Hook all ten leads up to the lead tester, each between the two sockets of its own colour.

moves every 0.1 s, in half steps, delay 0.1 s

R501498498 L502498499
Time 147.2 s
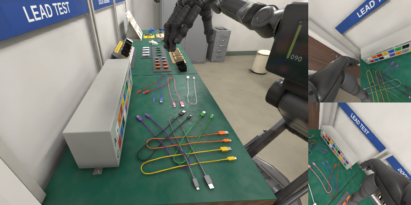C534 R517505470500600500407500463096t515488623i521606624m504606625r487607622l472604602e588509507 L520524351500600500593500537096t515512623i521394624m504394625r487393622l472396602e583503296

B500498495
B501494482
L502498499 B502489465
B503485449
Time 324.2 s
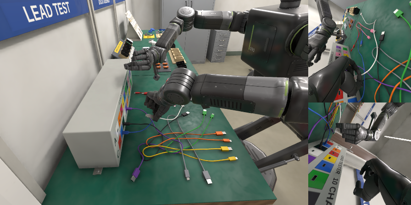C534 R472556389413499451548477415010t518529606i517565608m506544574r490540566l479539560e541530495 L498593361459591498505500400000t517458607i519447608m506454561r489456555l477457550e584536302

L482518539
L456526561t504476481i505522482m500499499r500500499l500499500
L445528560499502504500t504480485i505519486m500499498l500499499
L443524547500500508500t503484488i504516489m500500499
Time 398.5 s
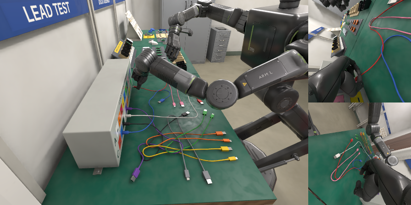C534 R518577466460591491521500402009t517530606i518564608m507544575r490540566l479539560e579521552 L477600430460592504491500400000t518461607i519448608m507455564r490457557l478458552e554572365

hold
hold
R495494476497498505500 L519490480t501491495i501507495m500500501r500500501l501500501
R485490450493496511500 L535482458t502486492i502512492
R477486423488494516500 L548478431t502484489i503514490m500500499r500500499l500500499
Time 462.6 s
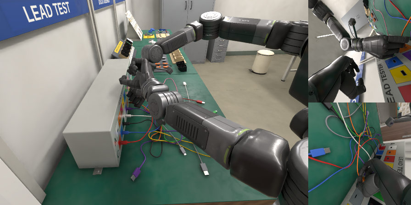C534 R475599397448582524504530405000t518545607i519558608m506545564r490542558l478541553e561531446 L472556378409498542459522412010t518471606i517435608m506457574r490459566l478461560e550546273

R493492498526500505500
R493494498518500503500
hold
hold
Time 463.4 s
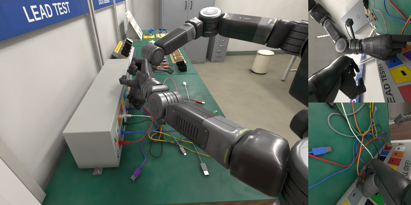C534 R475599397448579532504540408000t518545607i519558608m506545564r490542558l478541553e558527442 L472556378409498542459522412010t518471606i517435608m506457574r490459566l478461560e550546273

R495496504462500499500
R495494504460500500500
R495494504458502500500
R495496504458502500500
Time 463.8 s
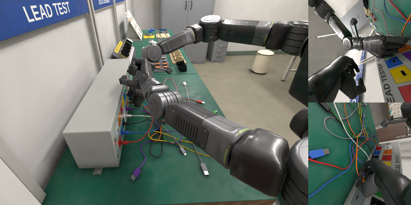C534 R475600397450586511505515401000t518545607i519558608m506545564r490542558l478541553e562534447 L472556378409498542459522412010t518471606i517435608m506457574r490459566l478461560e550546273

R495496504458500500500e514542512
R495496504458500500500
R494496502461502501500
R494496502461502501500
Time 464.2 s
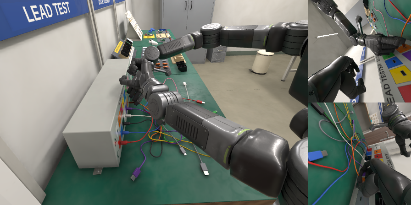C534 R475600396451586487504487401000t518545607i519558608m506545564r490542558l478541553e565542451 L472556378409498542459522412010t518471606i517435608m506457574r490459566l478461560e550546273

R495496504465502500500e509554495
R494496502477500501500
hold
hold
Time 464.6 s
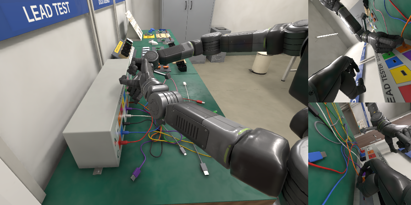C534 R475600396451582470504468405000t518545607i519558608m506545564r490542558l478541553e568551451 L472556378409498542459522412010t518471606i517435608m506457574r490459566l478461560e550546273

hold
R496496499500502500500t501508495i501492496m500499501
Rt503517488i503483490m500499502r500500501l500500501
Rt505526478i505475481m500499501
Rt507530472i506472476m500500499r500500499l500500499e499508496
R496494499513502502500i507472476m500501498l500501498
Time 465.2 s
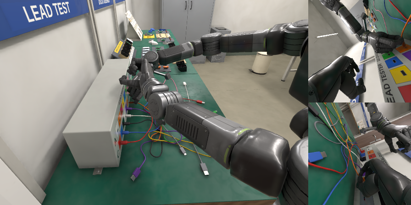C534 R475600396452582470504468405000t517545607i519557608m506544566r490542558l478541553e568552451 L472556378409498542459522412010t518471606i517435608m506457574r490459566l478461560e550546273

R495494497528500502500m500501498
R494490495536500502500r499501499
R494490495540502502500m500500499
R494490495541502504500
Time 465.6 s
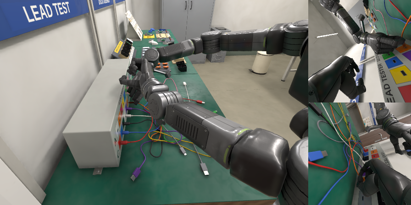C534 R475600396451585482505482402000t517547607i519558608m506545564r490543557l478542551e567549451 L472556378409498542459522412010t518471606i517435608m506457574r490459566l478461560e550546273

R494492495541502504500r500500499
R494492495541500504500
R494492494542500506500
R492492494539500505500
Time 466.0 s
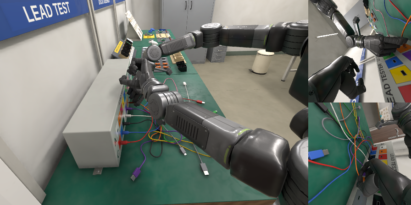C534 R475600397450586506504509401000t517547607i519558608m506545563r490543556l478542551e564541450 L472556378409498542459522412010t518471606i517435608m506457574r490459566l478461560e550546273

R493492496537500504500
R493492496533500505500
R493492496526500505500
R493494496518502503500
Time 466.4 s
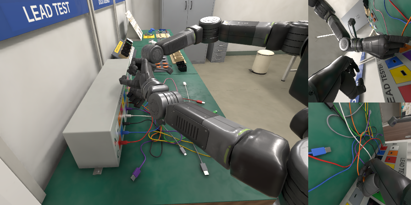C534 R475599397448581527505534406000t517547607i519558608m506545563r490543556l478542551e560534446 L472556378409498542459522412010t518471606i517435608m506457574r490459566l478461560e550546273

hold
hold
hold
R500492500t506526476i506473480m500500499l500500499
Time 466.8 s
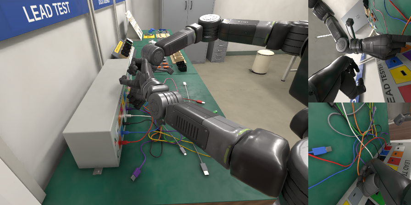C534 R475599397447578533504541409000t517547607i519558608m506545563r490543556l478542551e559533444 L472556378409498542459522412010t518471606i517435608m506457574r490459566l478461560e550546273

R508494500499500502500t505522480i505476483m500501498r500501499
R511496501496500501500t504519484i504479487r500501498l500501499
R509498503491500498500t503516488i503483490m500501498l500501499
R509500508486500496500t502512491i502487493
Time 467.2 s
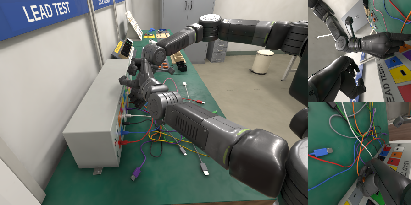C534 R476599397447579531504539408000t517546607i519557608m506546561r490544555l477542550e560533445 L472556378409498542459522412010t518471606i517435608m506457574r490459566l478461560e550546273

R507502510484502494500t501507495i501492496r500501499e510510512
R507506510481502493500t500504497i499496498m500500501r500500501e509512510
R507504510481502493500t499503497m500499503r500499502l501499502
R505506511481500493500m500498505r500498504l502498503
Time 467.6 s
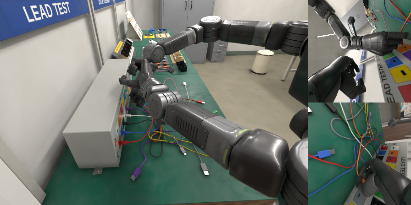C534 R478600399451584522504528404000t518545607i519557609m506546561r490544555l477543549e562535448 L472556378409498542459523412010t518471606i517435608m506457574r490459566l478461560e550546273

R505506511481500493500m500498505r500498504l501498504
R505506511481502493500m500499504r500499503l501499503
R505504511481502493500t500504498
R505504511481502493500r500500501
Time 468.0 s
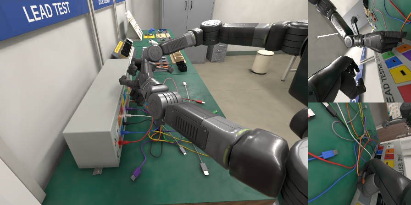C534 R479602401455589511504515401000t518545607i519557608m506544567r490542559l478541554e565539450 L472556378409498542459522412010t518471606i517435608m506457574r490459566l478461560e550546273

R505504509482502495500m500500501l500500501
R505508509484502494500
R504510507486500496500
R503512503
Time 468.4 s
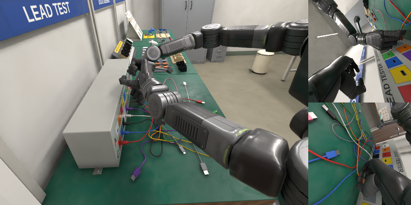C534 R479604403459591501504503400000t518545607i519557608m506544568r490542560l478541555e566543451 L472556378409498542459522412010t518471606i517435608m506457574r490459566l478461560e550546273

R504514499
R502512493500500500500
R502510491
R501504489
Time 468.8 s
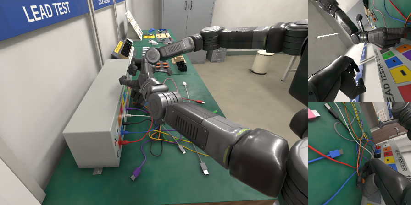C534 R480607402459591499504500400000t518545607i519557608m506544568r490542560l478541555e566545451 L472556378409498542459522412010t518471606i517435608m506457574r490459566l478461560e550546273

R503502491
R503502489
R503504489
R503504491
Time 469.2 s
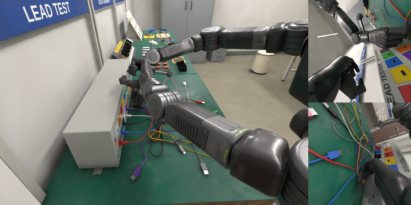C534 R479608401459591499504500400000t518545607i519557608m506544568r490542560l478541555e566546451 L472556378409498542459522412010t518471606i517435608m506457574r490459566l478461560e550546273

hold
hold
R503498497t501505497
R503492495t501506497i501495498m500500499r500500499l501500499
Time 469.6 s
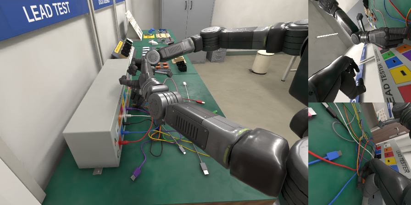C534 R479608400459591499504500400000t518545607i519557608m506544568r490542560l478541555e566546450 L472556378409498542459522412010t518471606i517435608m506457574r490459566l478461560e550546273

R500484494501500502500m500501498r500500498
R497478490499500504500l500500498
R495474489500500506500t500504497i500496498l500500499e498486501
R493474485500500508500m500499501r500500501l500500501
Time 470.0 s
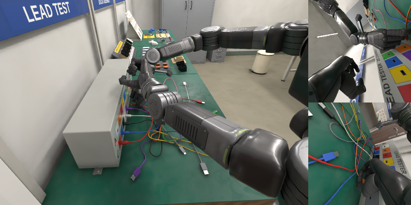C534 R479605399458591498504500400000t518545607i519557608m506545566r490542558l478541553e566545451 L472556378409498542459522412010t518471606i517435608m506457574r490459566l478461560e550546273

R492474486500500508500
R493478485500500506500m500500502r500500502
R495484491499500504500m500500501
hold
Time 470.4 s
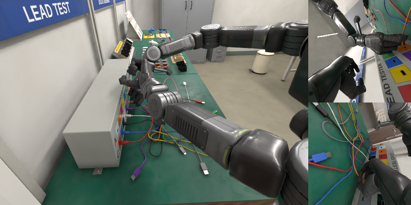C534 R477601397454589498504500400000t517545607i518557608m506544567r490542560l478541554e565543451 L472556378409498542459523412010t518471606i517435608m506457574r490459566l478461560e550546273

hold
hold
hold
hold
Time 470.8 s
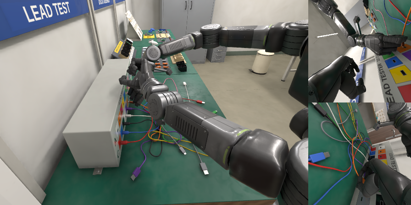C534 R477601397453588498504500400000t517545607i518557608m506544567r490542560l478541554e565543450 L472556378409498542459522412010t518471606i517435608m506457574r490459566l478461560e550546273

R503500497
R503502497
R501504498
R501504498
R499502498
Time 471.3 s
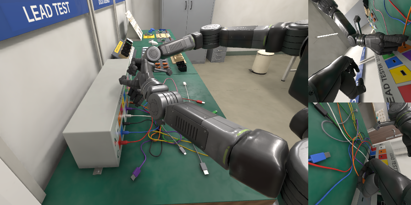C534 R477601397453588498504500400000t517545607i518557608m506544567r490542560l478541554e565543450 L472556378409498542459522412010t518471606i517435608m506457574r490459566l478461560e550546273

R499500496
R499498496
R499498496
R498496499
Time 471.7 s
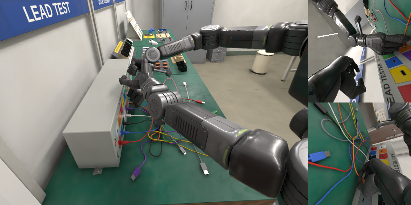C534 R476602396453588498504500400000t517545607i518557608m506544567r490542560l478541554e565544450 L472556378409498542459522412010t518471606i517435608m506457574r490459566l478461560e550546273

hold
hold
hold
hold
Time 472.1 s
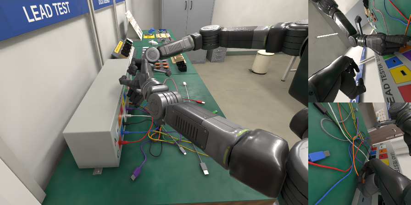C534 R476602396453588498504500400000t517545607i518557608m506544567r490542560l478541554e564544449 L472556378409498542459522412010t518471606i517435608m506457574r490459566l478461560e550546273

Rt501505497r500500499
Ri501495498m500500499l501500499
Rt501506497r500500498
Rm500501498r500501498
Rl500501499
hold
Rm500500499
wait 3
